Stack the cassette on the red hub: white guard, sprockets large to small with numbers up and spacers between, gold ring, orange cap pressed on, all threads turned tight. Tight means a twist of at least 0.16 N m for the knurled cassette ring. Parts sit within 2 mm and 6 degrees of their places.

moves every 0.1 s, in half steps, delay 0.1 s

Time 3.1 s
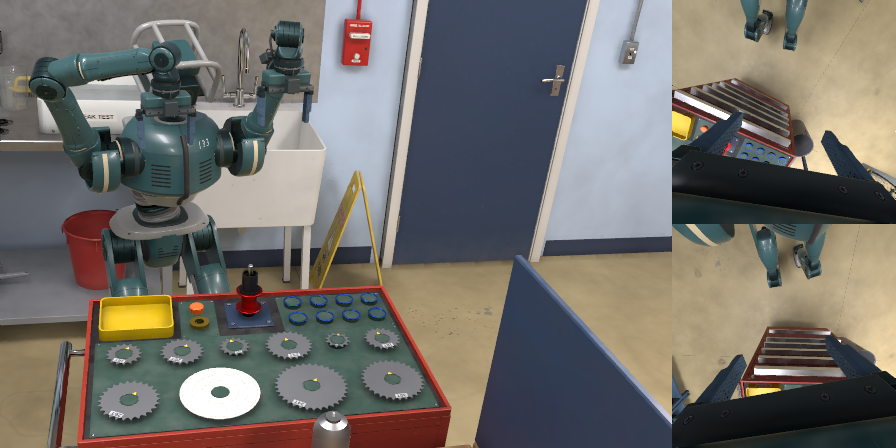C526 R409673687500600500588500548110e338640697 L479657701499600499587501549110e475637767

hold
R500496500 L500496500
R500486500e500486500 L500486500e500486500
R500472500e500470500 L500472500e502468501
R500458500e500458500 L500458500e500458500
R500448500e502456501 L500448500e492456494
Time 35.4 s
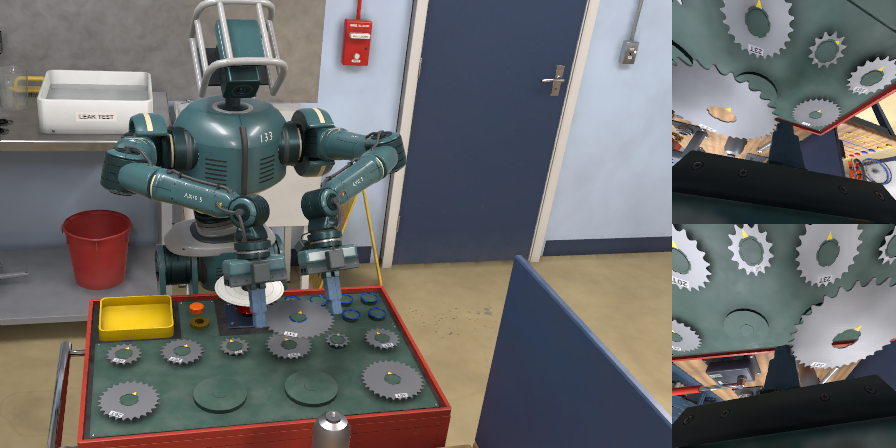C526 R479705553517591463590500543000e399655606 L516705572525585453589499546000e541650662

R472464570501476498500 L436466589500482504500e500454522
R470476574501476498500 L436478590501482503500e494462515
R469484576503476497500 L433486592499480502500e487466510
R469490578503476497500e435492512 L432492593499480504500e483468506
R468496580501476496500e438494514 L433496592499480504500e477472504
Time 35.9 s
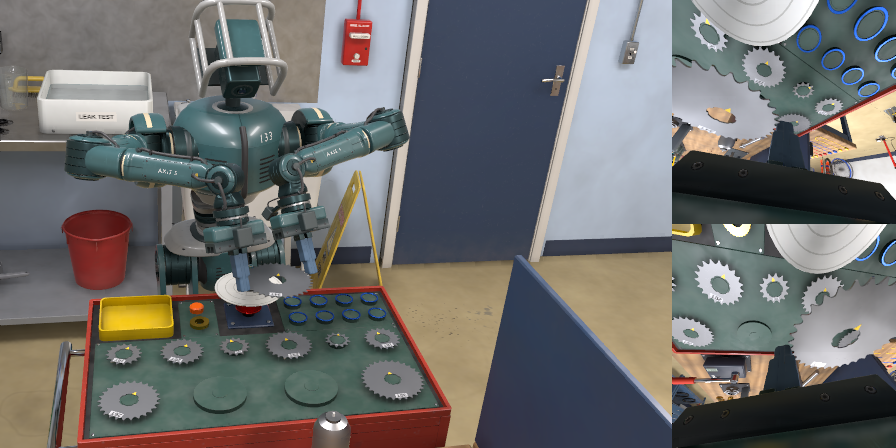C526 R469699570524591467580501560000e381651608 L502698595534584459578499562000e539640666

R468498580501476498500 L433498592499480504500e470474499
R469500578503476499500 L434500588499480502500e465478495
R473508571503478499500 L441508577499484502500e467484491
R481522559503484497500 L453520559499488504500e470494488
R492538536503490497500 L470536531499492504500
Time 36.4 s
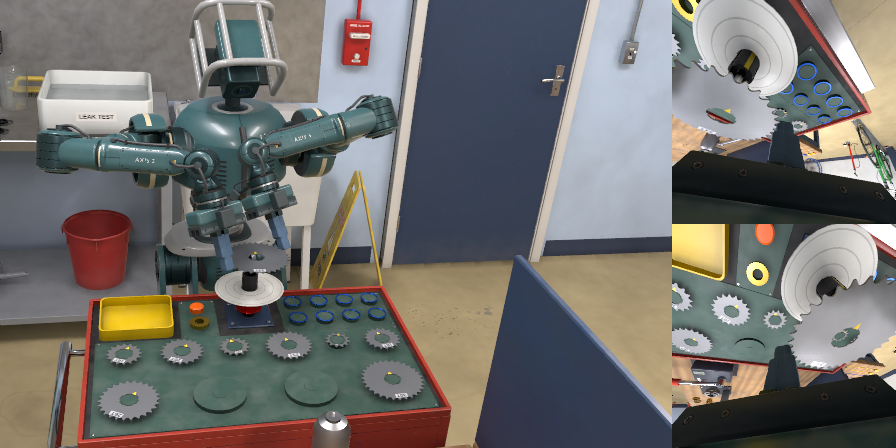C526 R459699588530591472567501574000e368652612 L487700618541584465566499575000e531635665

R501548518 L485546509
R505548509 L493546497
R506538507503498499500 L495536496
R505522509 L493518495
hold
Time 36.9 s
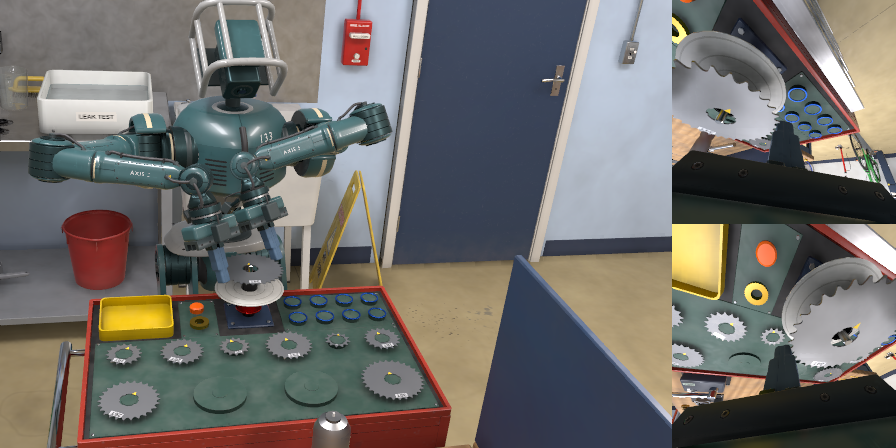C526 R458710590531591473565500576000e367657611 L485710621542585467564499577000e530640661

hold
hold
R505500509503502499500 L496500494497506503500
R503502510501504498500 L497502492497508503500
R505504509 L497502492
R505504509 L496502494
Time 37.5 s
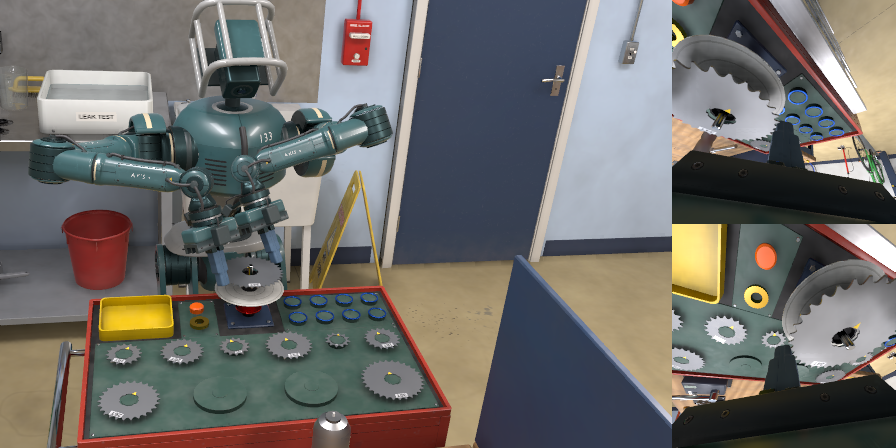C526 R458711591530591472567501574000e367657611 L486711621541585466566499576000e530640661

R507504509 L495502496
R509502510 L496500499
R508500507 L495498496
R507498505 L494496493
R505498504 L492498493
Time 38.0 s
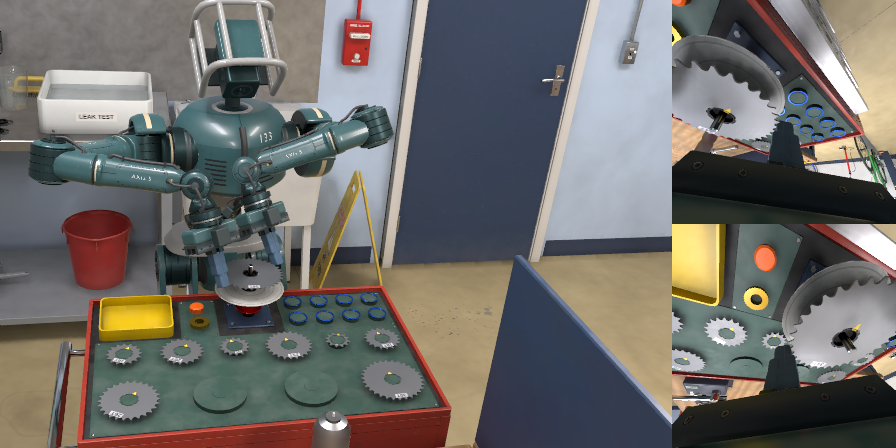C526 R458712591530591472567501574000e367657611 L486712621540585466566499575000e531640661

R503500503 L490498492
R501500507 L491498496
R504500510 L492498499
R508500507 L495498496
R509500506 L499498493
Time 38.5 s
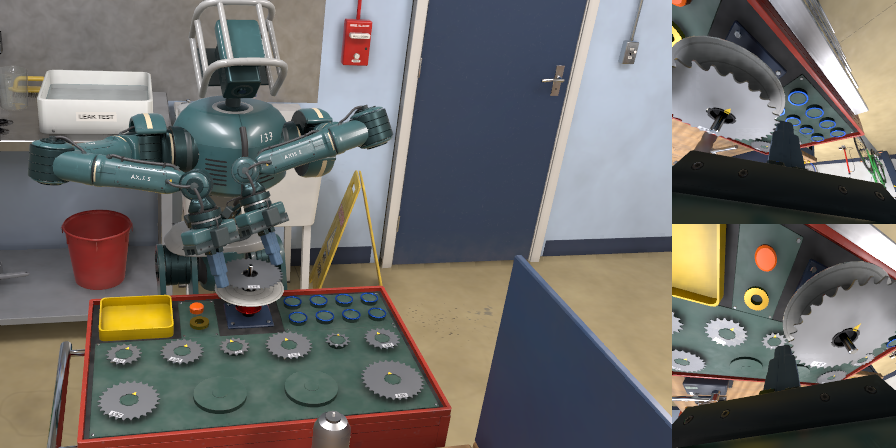C526 R458712591530591472567501574000e367657611 L485712621541585466566499575000e530640661

R509500506 L496498494
R506500507 L493500495
L493500497
R505500509
hold
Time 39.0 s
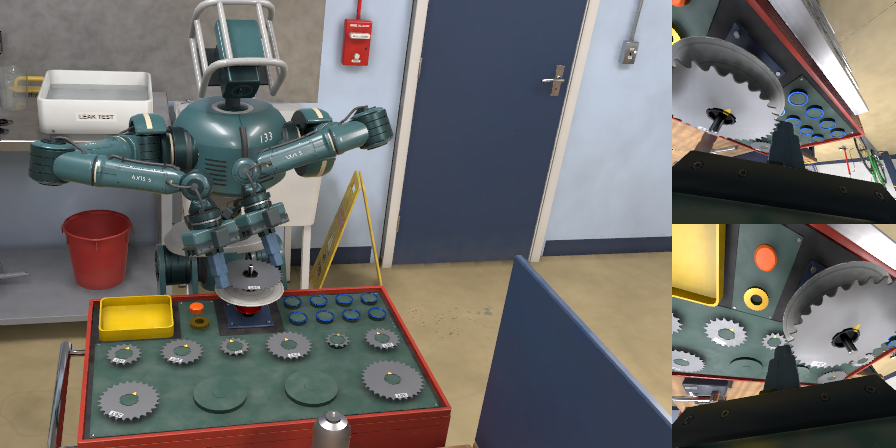C526 R458712591530591472567501574000e367657611 L486712621540585466566499575000e531641661

hold
R506512507 L493510495
R506524507 L493522495
R506528507 L493526495
R503524508 L495522496e493506495
R500514504 L498512499
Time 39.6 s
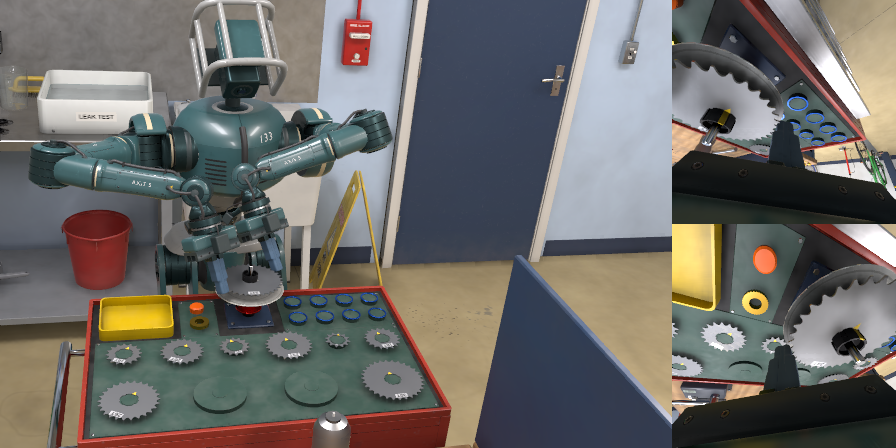C526 R458717591530591472567501574000e367660610 L486717621540585466566499575000e530643660

R498506499 L501502503
R495500496503500499500 L506498507
R492498493 L507500509500502500540
R494486493502502501500e499486504 L504498506502506501540
R495468496503506503500 L501496503504510500540
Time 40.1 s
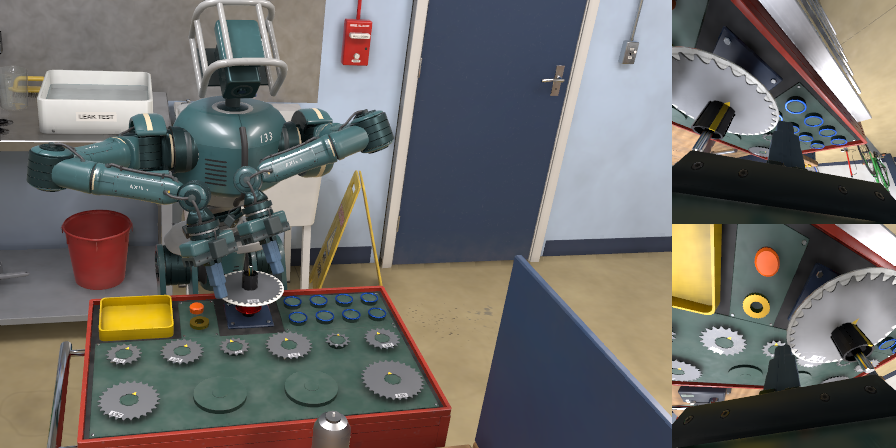C526 R457718590531591473567499574000e366659611 L486718622539585464567500574007e532643661

R490442498505512504500 L500494500508518501540
R480426496508518507500 L498492499510524502533
R457422489509522510500 L500490500513528501500
R434434482511524511500 L500490500514532502500
R418464478510522508500 L501492498514534502500
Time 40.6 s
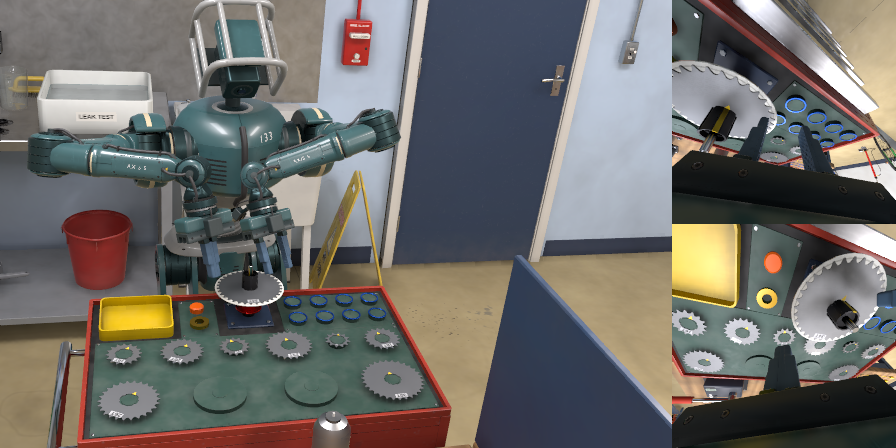C526 R450701588521594475577500564000e363652614 L487716622531588465580495559052e537643664

R418490478508518507500e454502524 L501492498516534502500
R440508482504512506500 L503494499516532502500
R464510488503508503500 L505494498514532502500
R483510493 L507496499514534502500
L507496499514534502500e521504513
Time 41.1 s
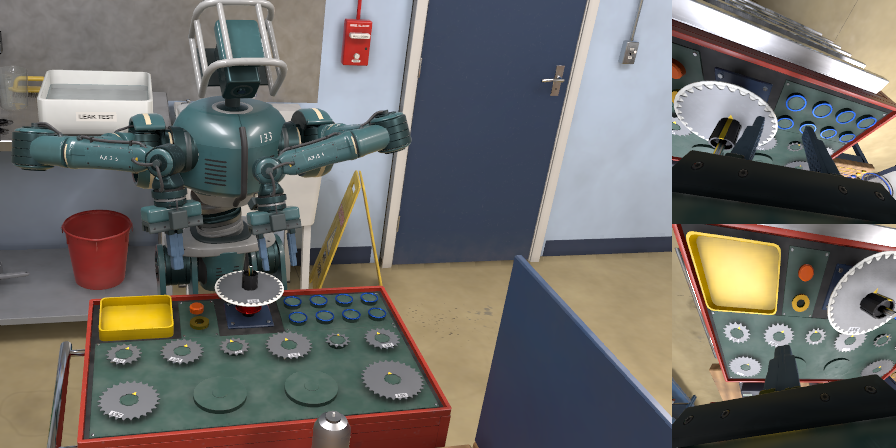C526 R434700584514597478585500553000e355654618 L487714622519594470595490531053e544645667

L507498499514534502500
L508498497514534502500
L510500497514532502500
L512500498514532502500
L512502498514534502500
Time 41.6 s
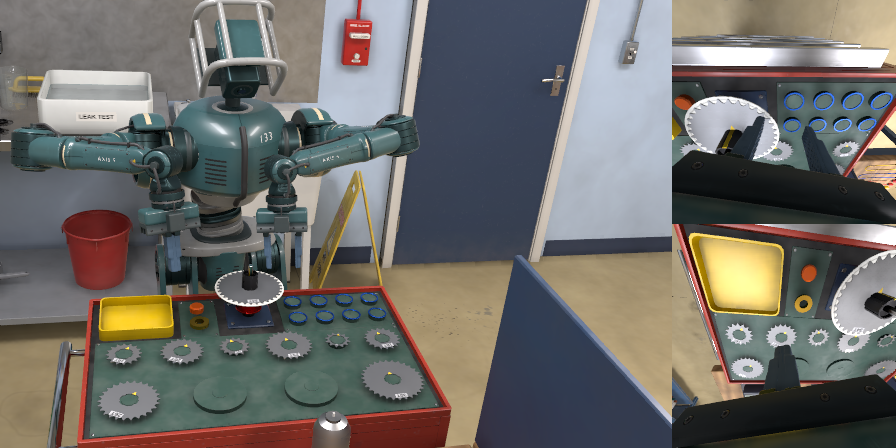C526 R434700583514597478585500553000e355654618 L489714621509597479600490499053e549648669

L512504496514534502500
L512508498516534502500
L512512498516532502500
L513522499514534502500
L512532496514534502500e502520494
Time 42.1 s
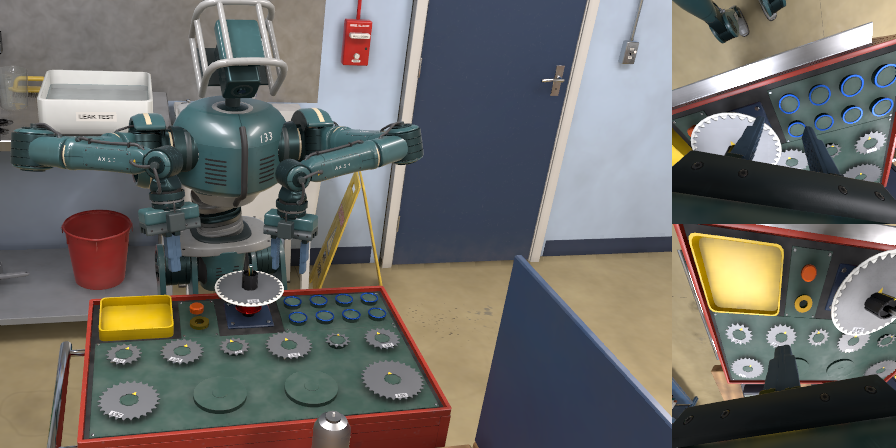C526 R434700583514597478585500553000e355654618 L492716621502600492594495468053e552654669

L512548498513528501500
L507560499511522500500
L504552500504512500500
L503536499502506501500
L502518501
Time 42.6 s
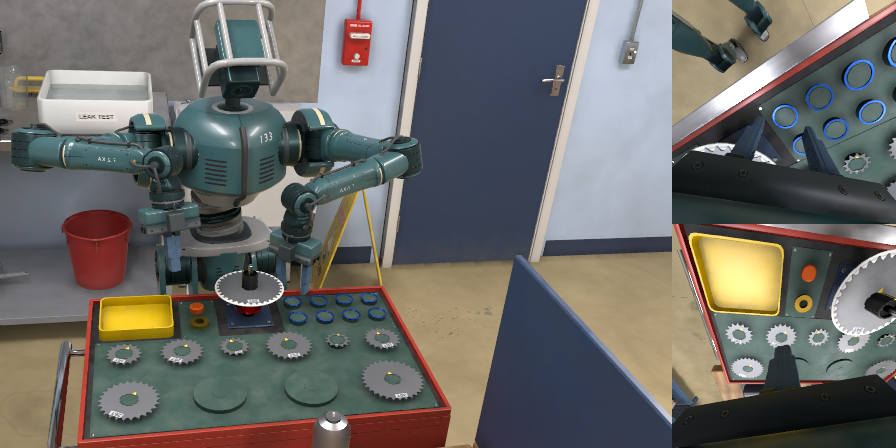C526 R434700583514597478585500553000e355654618 L495728621501600500586499449053e552661667

hold
L500500500
hold
L500502500
L502514501
L502526501497498501500
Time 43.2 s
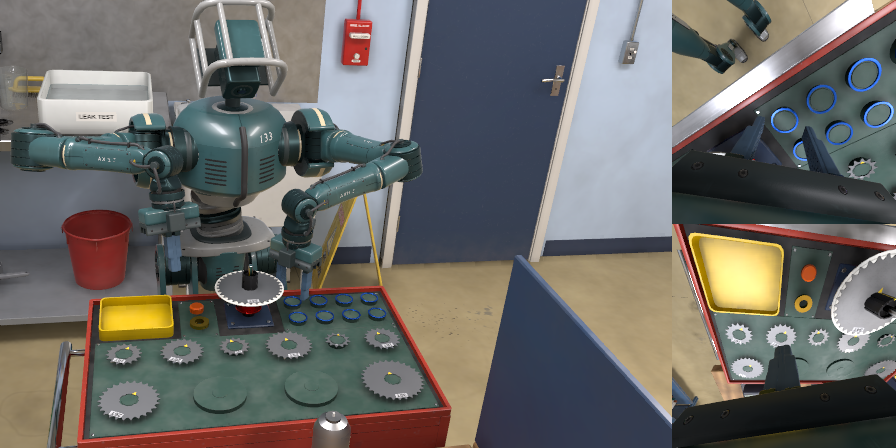C526 R434700583514597478585500553000e355654618 L495731621500600500586500449053e552662667

L503528499
L501522498500500500500
L500512500
hold
hold
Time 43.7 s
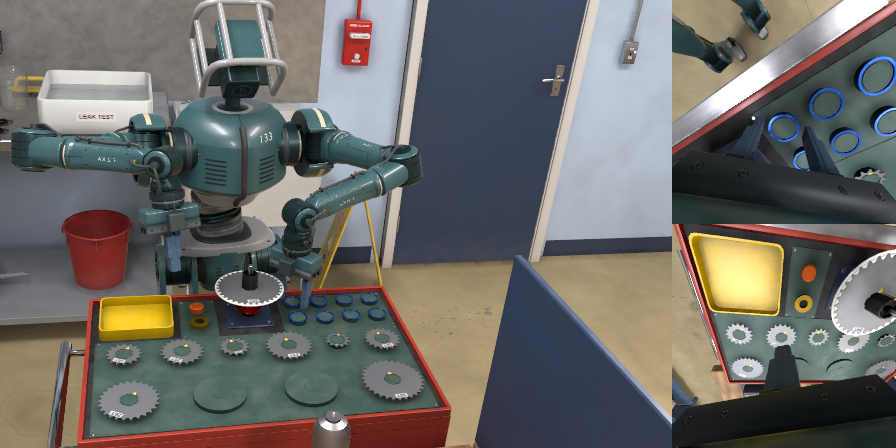C526 R434700583514597478585500553000e355654618 L495736621500600500586500449053e552664667

hold
L500500500500500500479
hold
hold
hold
hold
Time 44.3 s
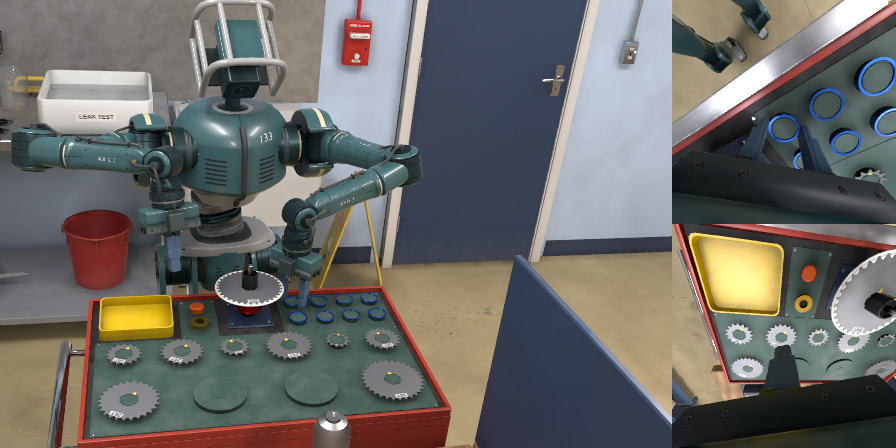C526 R434700583514597478585500553000e355654618 L495736621500600500586500449041e552664667

hold
L500492500
L500476500
L500452500e500470506
L500428500
L500410500
L498398499
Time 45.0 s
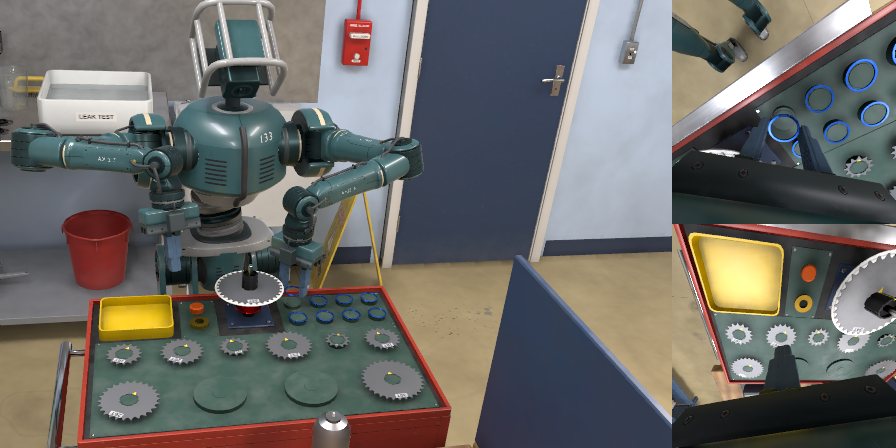C526 R434700583514597478585500553000e355654618 L495724621500600499586500449041e552657669

L493394497e486448507
L482392491e474446500
L463408479e455456482
L439432465e434468465
R500500500 L422468453501500498500e418482452
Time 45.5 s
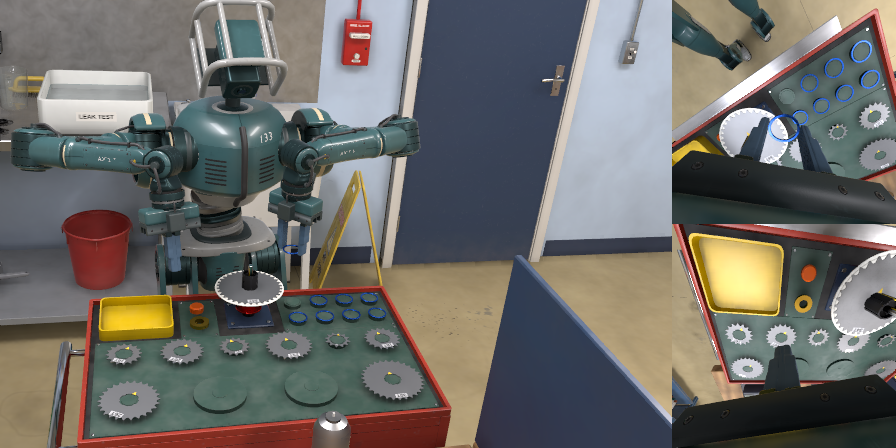C526 R434700583514597478585500553000e355654618 L490697617500600500586500449041e543645666

L414506450e415502449
L427540457500500500500e430520455
R500500500 L450566469e457532468
L474568483
L490554492
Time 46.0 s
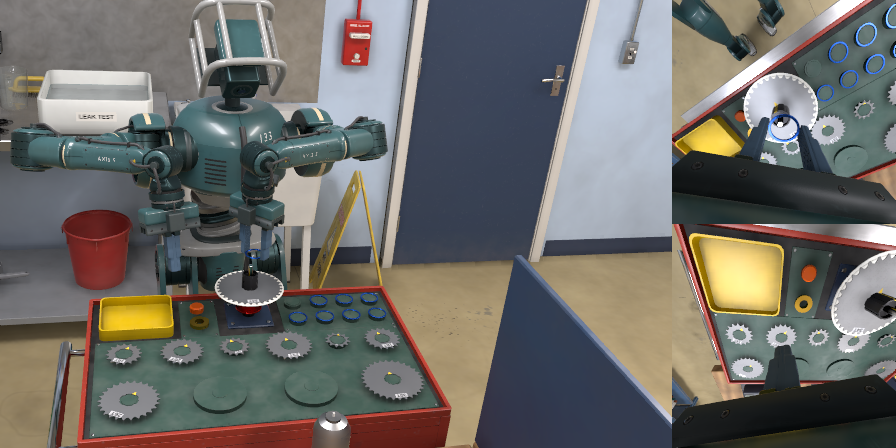C526 R434700583514597478585500553000e355654618 L472704607501600501586500449041e528650656

L496532499
hold
hold
hold
L502502501
L504504501
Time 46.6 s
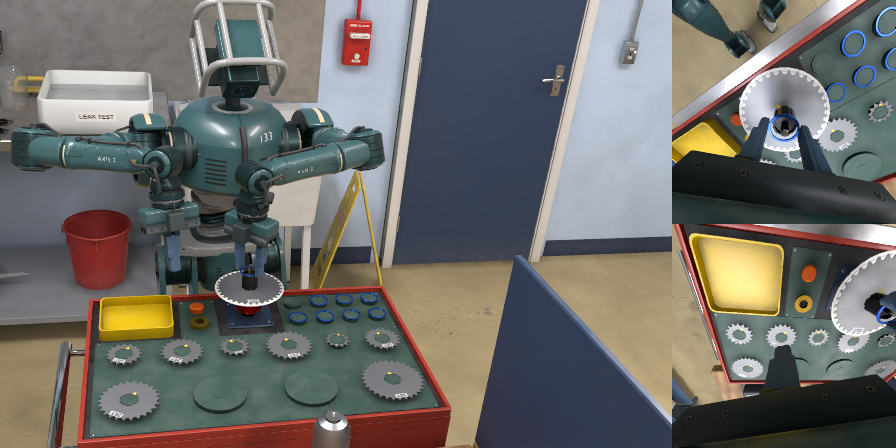C526 R434700583514597478585500553000e355654618 L471710607501600500586500449041e528652655

L502506501
hold
L500504500
L500504500
L500504500
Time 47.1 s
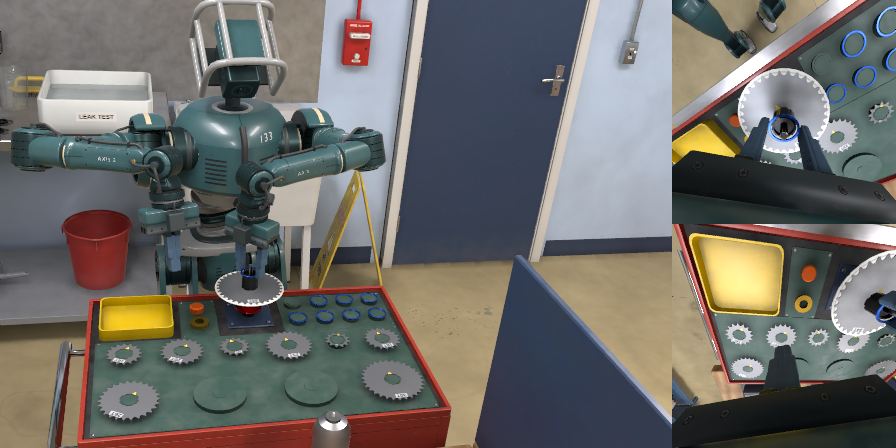C526 R434700583514597478585500553000e355654618 L472711607501600500586500449041e528652655

L501504498
L500504500
L500504500
hold
hold
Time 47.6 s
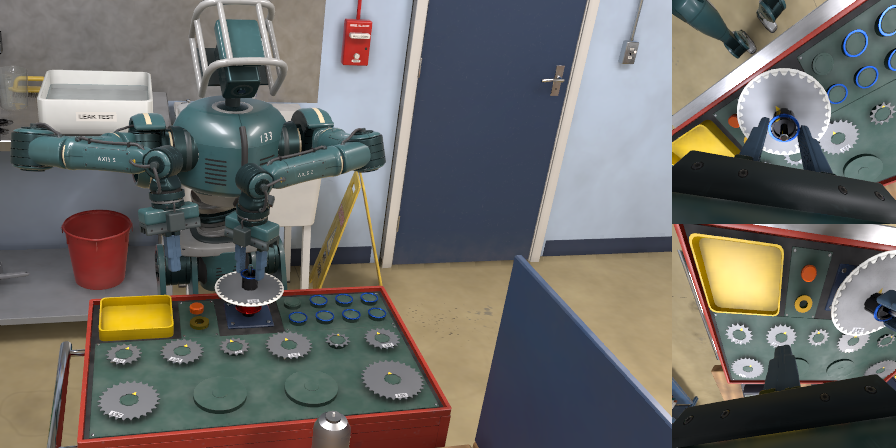C526 R434700583514597478585500553000e355654618 L472712607501600500586500449041e528653655

hold
R511496489498498499500 L500514500
R524492477497496497500 L500530500
R542492459493496495500 L503536499
R557494443490494494500 L500532500500500500510
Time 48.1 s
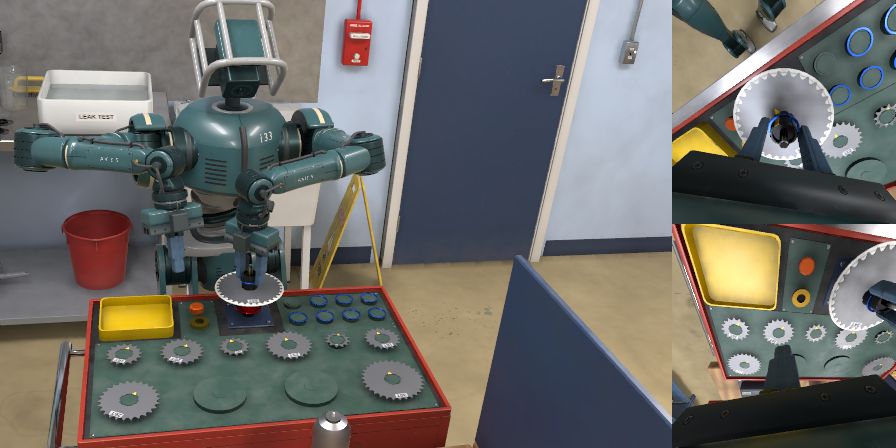C526 R439699579516596476583500555000e359653615 L472717607501600500586500449041e529655654

R571494431489492491500 L500520500
R578496424489492489500e567496473
R579498422489492491500e571498475
R580498420487492490500e574504476 L500500500
R582498421487492490500e575508481 L500486500
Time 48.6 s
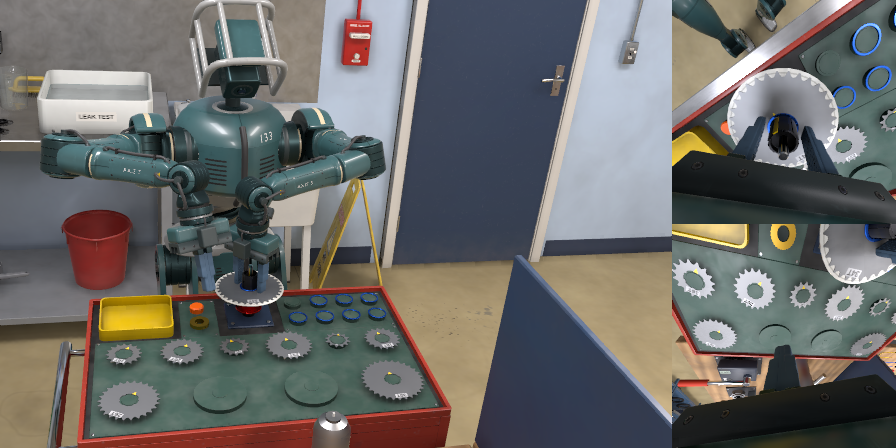C526 R459698559525591468579499561000e377653608 L472719607501600500586500449051e529657654

R581498423487492490500 L500468500
R581500423487490488500 L500438500e496466509
R579506422487492488500 L501420498500498500460e495456513
R576520425487492490500 L510422487496492500460
R573538430489492491500 L523436475492482499460
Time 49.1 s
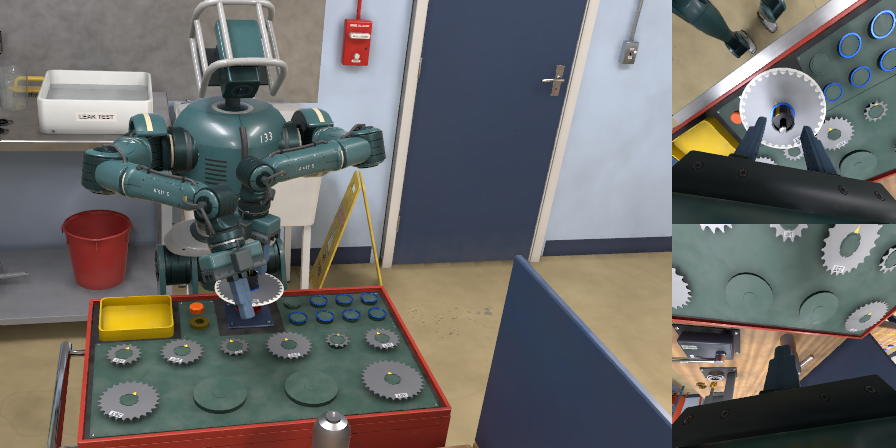C526 R480700539536585461574499567000e400659605 L472704606501600499587499451039e528649656

R560564442490494492500 L535464462489472500461
R545582453491496494500 L542486454487468499500
R527588470 L545498451486464498500
R515580484496500499500 L544500451486464498500e505494504
R505562493 L545498451484464498500e501494503
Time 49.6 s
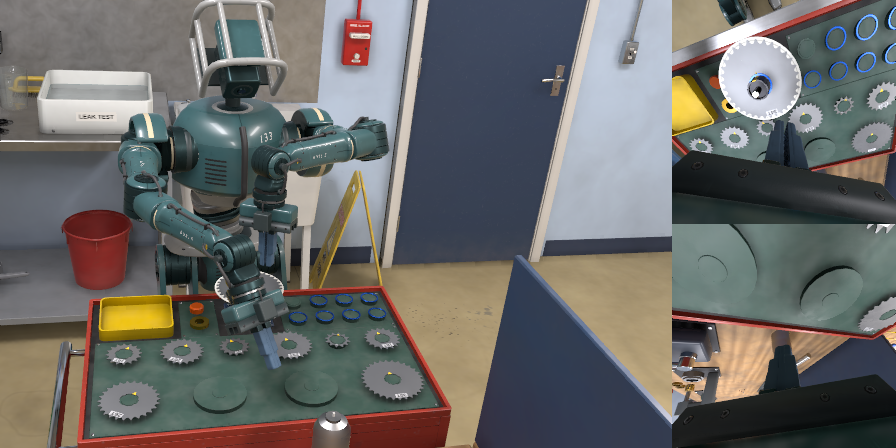C526 R490719529540582458572500570000e416673606 L483699594504599488598494479000e530646658

R501544498 L546498450484464498500e501496503
R499520497 L547500452486466498500
L545498451486466498500
L545498451486464498500
L545498451484464498500
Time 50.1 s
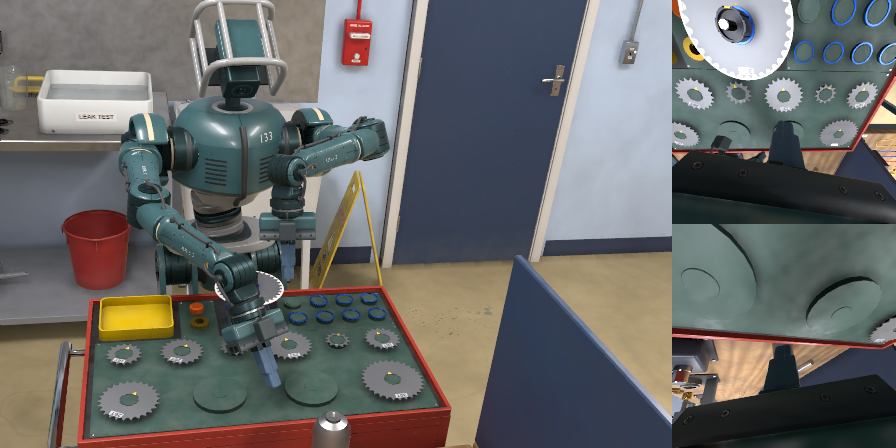C526 R490725529540581458572501570000e417676606 L496698581511597477599491513000e529647657

L545500453484464498500
L547502454486466498500
L547504452486466498500e480508490
L547510452486464498500
L545518453484464498500
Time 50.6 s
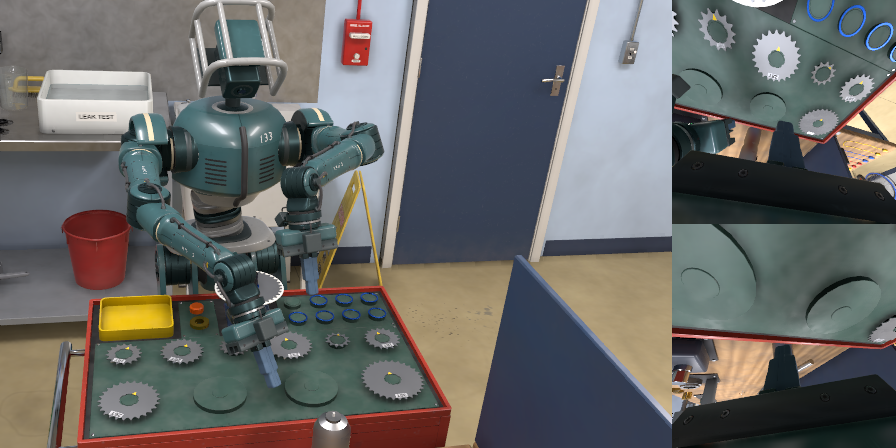C526 R490725529540581458572501570000e417676606 L508699569522593470589494545000e525650655

L547532454484466498500
L546554456486468498500
L540574460487470499500
L528584473490478498500
L516582483494488498500
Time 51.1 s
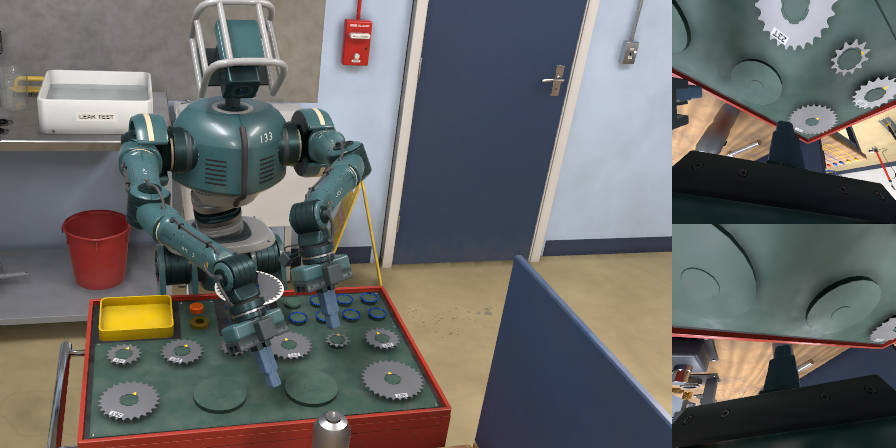C526 R490725528540581458572501570000e417676606 L519715559532589467573499568000e519662650

L506562491498496499500e491532496
L501544498e496516499
L500522500
hold
hold
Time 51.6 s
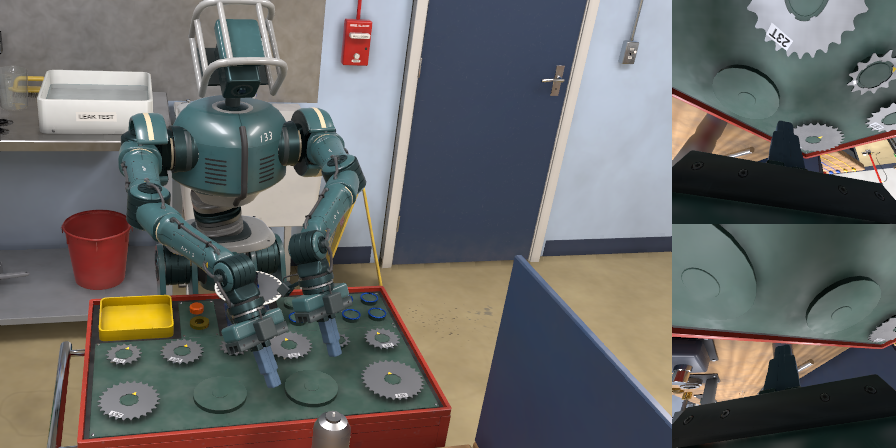C526 R490725529540581458572501570000e417676606 L520725558533588467572499570000e517667649

hold
B500501500
B501505500
B502512500
B502518500
B503523500
B504527500
